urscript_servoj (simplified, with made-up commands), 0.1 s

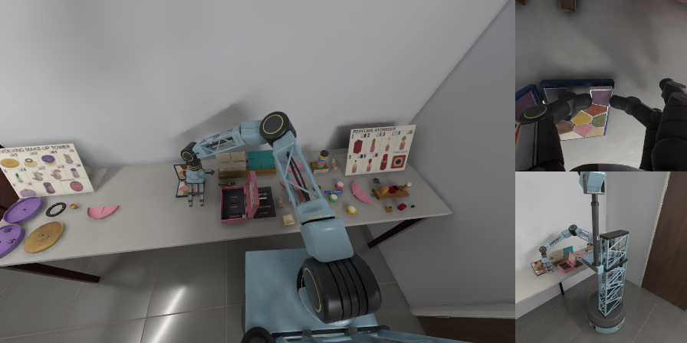R joints -7 77 60 82 123 -59 70, 602 528 824, -18 10 -98, -98 -8 17, 27, tips 0 -27 158, 30 105 171, 0 24 160, -30 105 171. Torso joints 559. Base. Camera 16 200 1705, 63 -3 -78, -5 -100 0
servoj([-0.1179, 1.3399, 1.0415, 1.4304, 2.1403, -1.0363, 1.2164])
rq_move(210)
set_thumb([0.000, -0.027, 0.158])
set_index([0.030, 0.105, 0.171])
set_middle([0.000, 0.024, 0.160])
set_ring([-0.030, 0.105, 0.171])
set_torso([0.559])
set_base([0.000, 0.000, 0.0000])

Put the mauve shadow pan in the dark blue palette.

servoj([-0.1256, 1.3444, 1.0424, 1.4151, 2.1422, -1.0419, 1.2117])
rq_move(234)
set_thumb([0.000, -0.024, 0.157])
set_middle([0.000, 0.019, 0.159])
set_ring([-0.030, 0.105, 0.170])
set_base([0.000, 0.000, -0.0001])
